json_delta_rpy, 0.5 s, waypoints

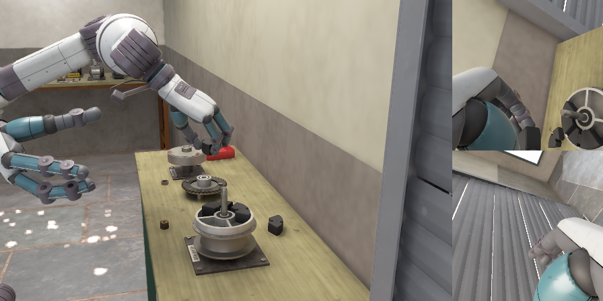R 618 -520 358, 99 -3 11, 1 -91 -41, 119, tips 21 -14 152, 30 130 154, 6 130 155. L 815 -191 254, 26 39 -88, -83 56 0, 27, tips 22 -35 153, 30 -82 154, 6 -84 155. Base. Camera 765 -1168 541, 9 95 -30, 100 -10 -1

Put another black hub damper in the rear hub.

{"right": {"position": {"x": -0.6, "y": -0.4, "z": 0.1}, "rotation": {"roll": 0.0, "pitch": -0.1, "yaw": 0.1}, "index": {"index_x": 0.0, "index_y": -0.1, "index_z": 0.0}, "middle": {"middle_x": 0.0, "middle_y": -0.1, "middle_z": 0.0}}, "left": {"position": {"x": -9.0, "y": -75.7, "z": -80.7}, "rotation": {"roll": 0.3, "pitch": -0.7, "yaw": 4.1}, "grip": 0.10, "thumb": {"thumb_x": 1.1, "thumb_y": -18.1, "thumb_z": -5.0}, "index": {"index_x": -0.9, "index_y": 9.3, "index_z": -2.1}, "middle": {"middle_x": 0.0, "middle_y": 9.0, "middle_z": -3.0}}, "base": {"forward": 0.1, "left": 0.0, "turn_left": 0.0}}
